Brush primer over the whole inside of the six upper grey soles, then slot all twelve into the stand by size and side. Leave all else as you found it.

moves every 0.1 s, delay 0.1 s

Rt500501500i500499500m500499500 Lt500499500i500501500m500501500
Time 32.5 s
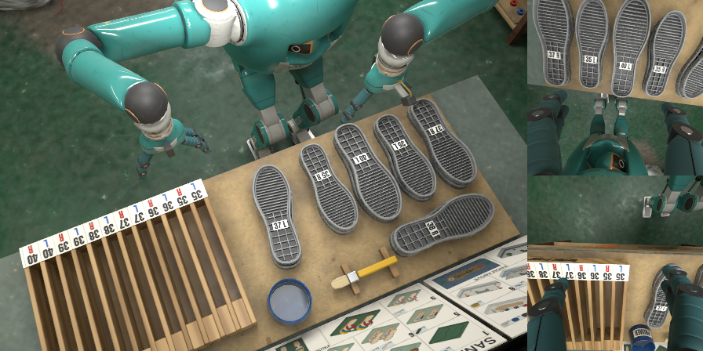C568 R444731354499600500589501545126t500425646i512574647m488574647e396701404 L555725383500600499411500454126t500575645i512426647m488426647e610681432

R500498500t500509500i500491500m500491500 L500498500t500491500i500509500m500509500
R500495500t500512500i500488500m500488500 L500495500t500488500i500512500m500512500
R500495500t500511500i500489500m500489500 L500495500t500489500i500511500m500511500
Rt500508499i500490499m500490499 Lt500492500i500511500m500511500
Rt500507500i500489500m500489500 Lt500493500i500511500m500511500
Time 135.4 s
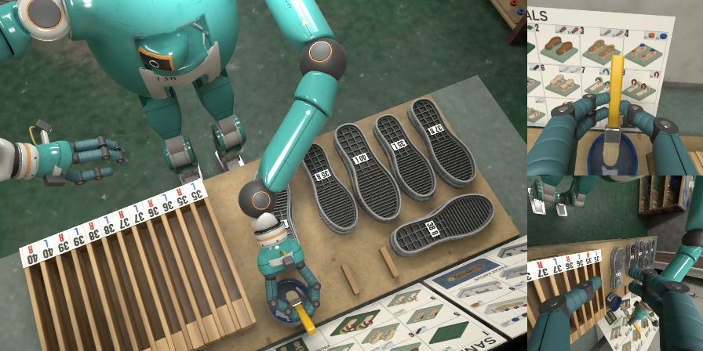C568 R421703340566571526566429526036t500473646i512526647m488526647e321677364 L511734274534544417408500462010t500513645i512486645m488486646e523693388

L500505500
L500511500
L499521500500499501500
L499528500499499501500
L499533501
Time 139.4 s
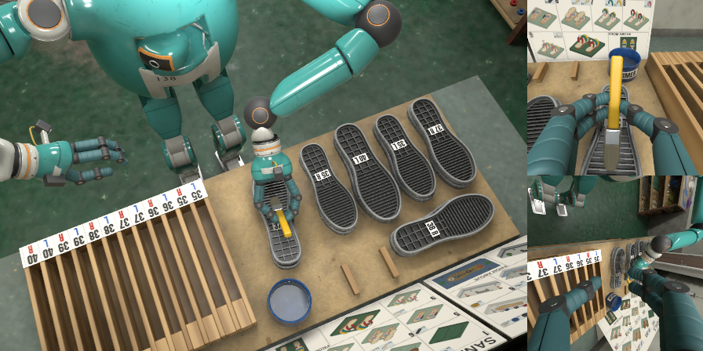C568 R421703340566571526566429526036t500473646i512526647m488526647e321677364 L502750326518559421403499477010t500513645i512486646m488486646e552692410

L503492485
L500486503499500500500
L495487530
L492491552
L491498559e513498517
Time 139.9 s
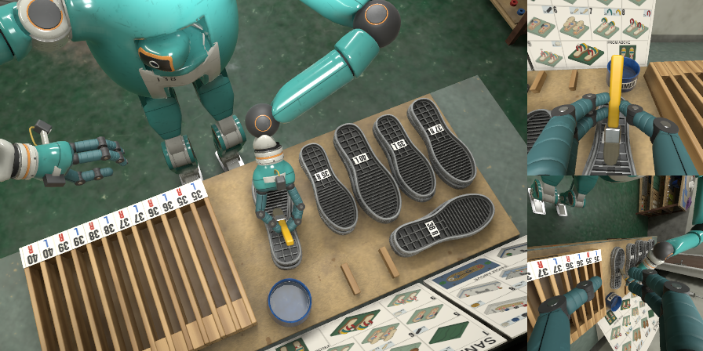C568 R421703339566571526566429526036t500473646i512526647m488526647e321677364 L503746324518559421403499477010t500513645i512486646m488486646e552689410

L491505553e509502513
L494512533e504509506
L497516514
L493513501
L489504494
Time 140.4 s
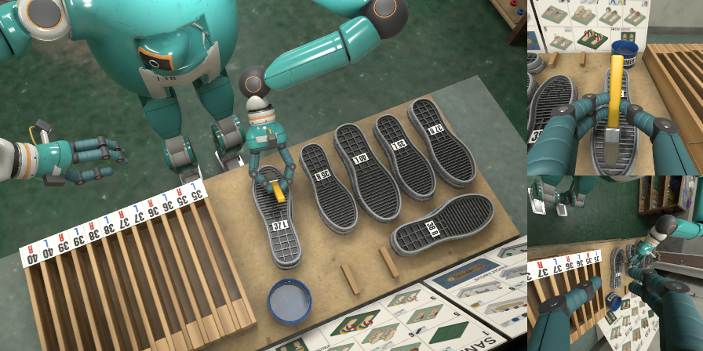C568 R421703340566571526566429526036t500473646i512526647m488526647e321677364 L499750345517559421403498477010t500513645i512486646m488486646e556692415

L489501490
L492500483
L495500474
L499500467
L504500464e491496490
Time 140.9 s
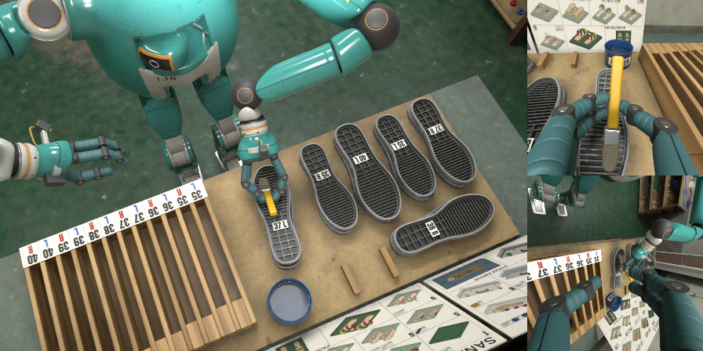C568 R421703340566571526566429526036t500473646i512526647m488526647e321677364 L495751336518559421403499477010t500513645i512486646m488485646e550694408

L508500465
L512500466
L514500467
L513499466
L511498466
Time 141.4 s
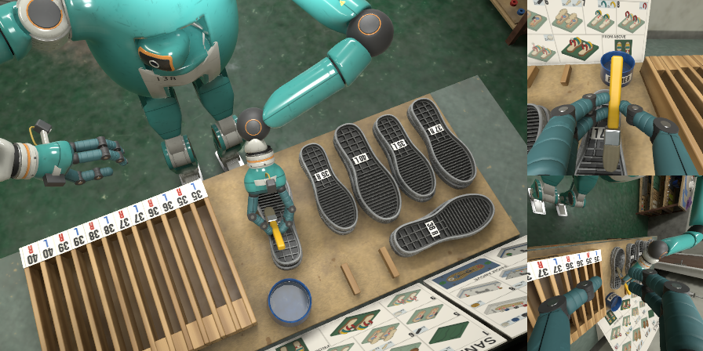C568 R421703340566571526566429526036t500473646i512526647m488526647e321677364 L500751317518559421403499477010t500513645i512486646m488486646e547693404

L509499466
L507500466e487499488
L506500470
L505500475
L506500479
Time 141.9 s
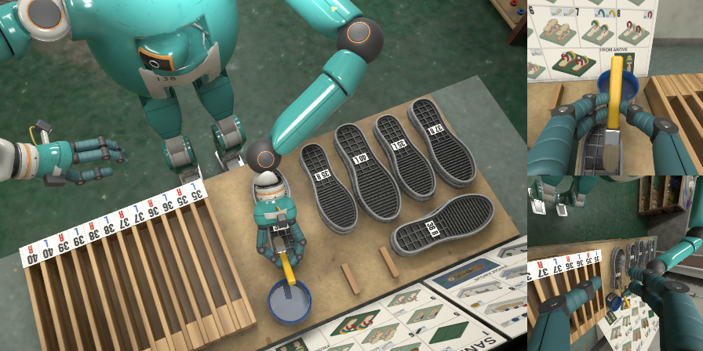C568 R421703340566571526566429526036t500473646i512526647m488526647e321677364 L504750301518559421403499477010t500513645i512486646m488486646e541693400

L509500482
L511500487
L513500493
L514500501
L513501508
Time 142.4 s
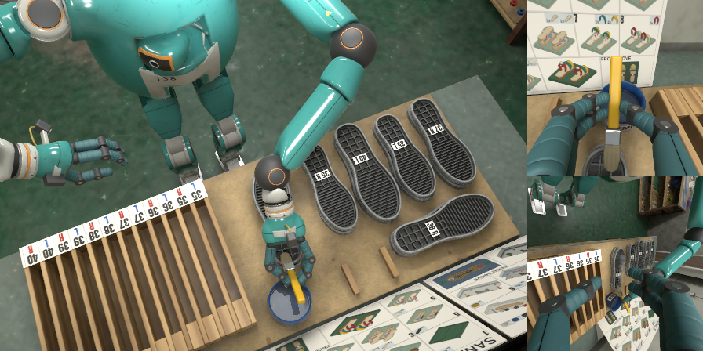C568 R421703340566571526566429526036t500473646i512526647m488526647e321677364 L510750293518559421403499477010t500513645i512485646m488486646e540693398

L508501513
L504499515
L502491511
L500483507
L494479507m500518492e503484503
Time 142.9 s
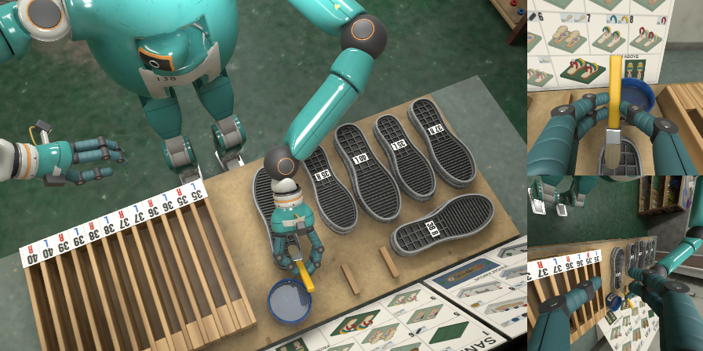C568 R421703340566571526566429526036t500473646i512526647m488526647e321677364 L513749299518559421403499477010t500513645i512486646m488486646e544692402

L490481510
L488482511
L489483511
L493490507
L497497502
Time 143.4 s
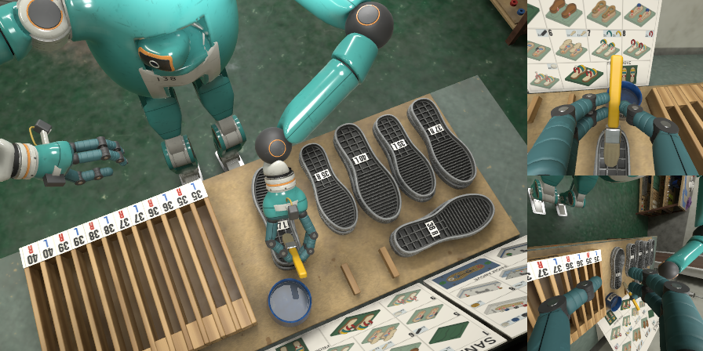C568 R421703340566571526566429526036t500473646i512526647m488526647e321677364 L508739304518559421403499477010t500513645i512486646m488486646e546685404

hold
hold
L496503518499500499500
L492507538
L489512561499500499500e518503520
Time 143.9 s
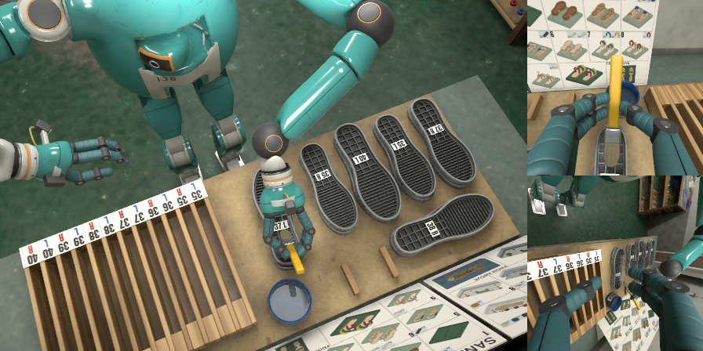C568 R421703339566571526566429526036t500473646i512526647m488526647e321677364 L507738307518558421403499477010t500513645i512486646m488486646e547685405

L485515575e519505522
L485516573e515510518
L488517559e509513511
L493518535e503514504
L498518514e501513500
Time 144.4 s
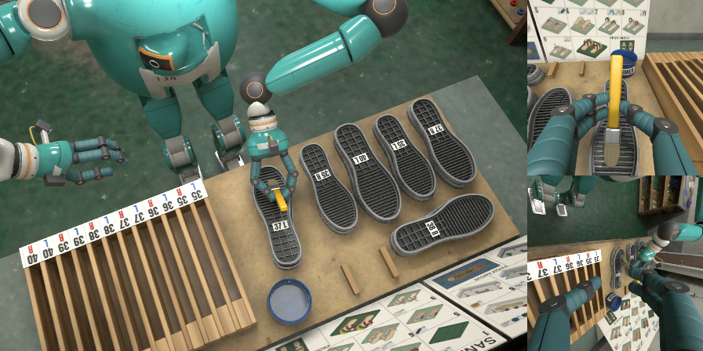C568 R421703340566571526566429526036t500473646i512526647m488526647e321677364 L499747344518557420403499478010t500513645i512486646m488486646e555691415

L505513503e503507503
L511505499e506500509
L514501494e505496509
L513500487
L513501478
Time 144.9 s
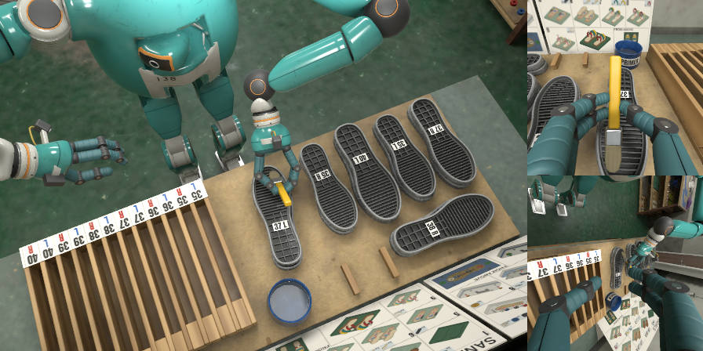C568 R421703340566571526566429527036t500473646i512526647m488526647e321677364 L504751344518557420403499477010t500513645i512485646m488486646e557691418

L512500470
L508500465
L503500464e489499485
L500499463e487499482
L499499463e486500482
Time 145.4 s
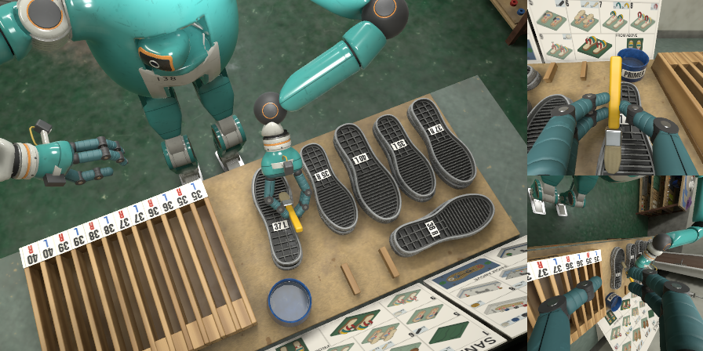C568 R421703340566571526566429526036t500473646i512526647m488526647e321677364 L508751329518558420403500477010t500513645i512485646m488486646e555691414

L501500464e487502484
L504498465499500500500e487500486
L508500466
L509499466
L509500470
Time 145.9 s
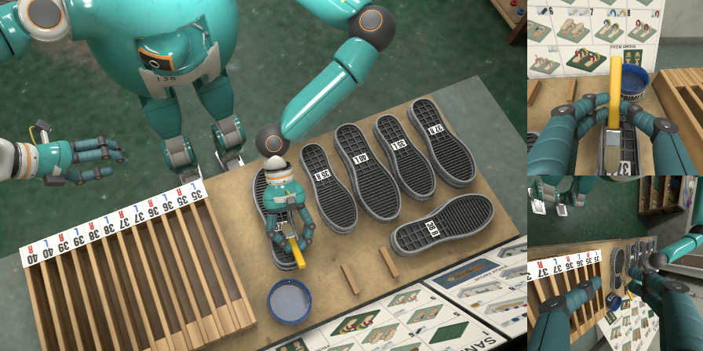C568 R421703340566571526566429527036t500473646i512526647m488526647e321677364 L510750309519558420403500477010t500513645i512486646m488486646e548691406

L507500475
L504500479
L501500481
L495500484
L491500488
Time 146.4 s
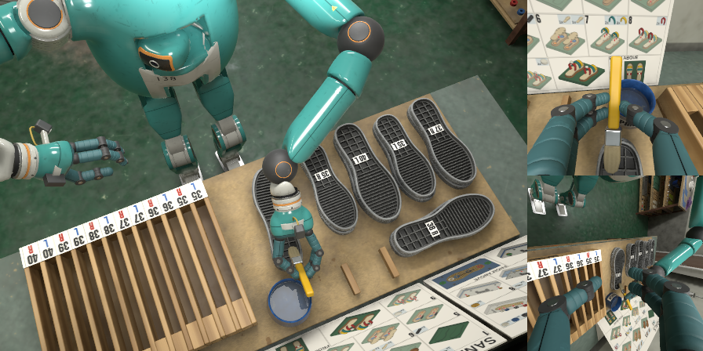C568 R421703340566571526566429526036t500473646i512526647m488526647e321677364 L513750295519558420403500477010t500513645i512486646m488486646e541693399

L487500495
L485500502
L487501508
L490499512e502496501
L494492510
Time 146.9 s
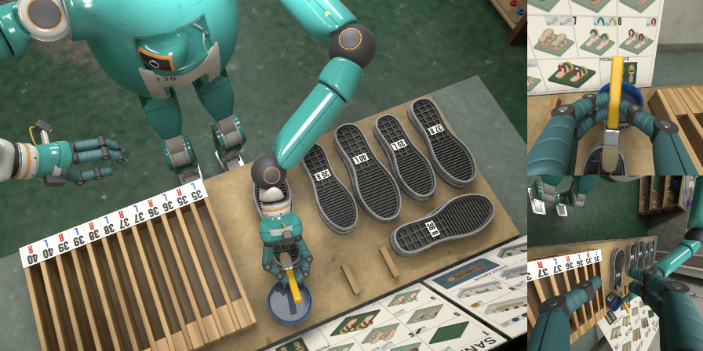C568 R421703340566571526566429526036t500473646i512526647m488526647e321677364 L506750295519557420403500477010t500513645i512486646m488486646e539692397

L497483505
L500478502
L501480502501498502500
L506487505504491508500
L511493510508482515500
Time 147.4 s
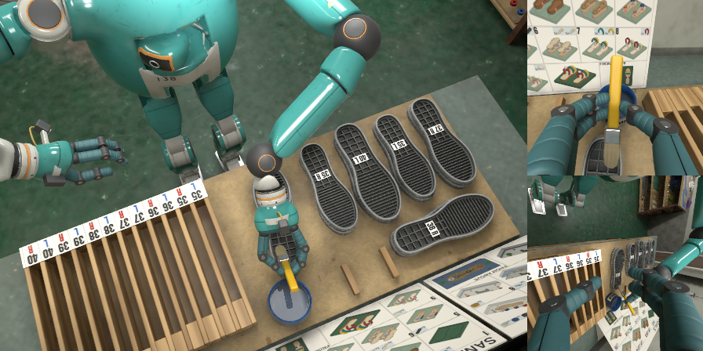C568 R421703340566571526566429526036t500473646i512526647m488526647e321677364 L505742297519558421403499476010t500513645i512486646m488486646e540687398

L516501514511475521500
L518508516513471524500
L520512518514469524500
L520512518514467523500e499502499
L520512518513465520500
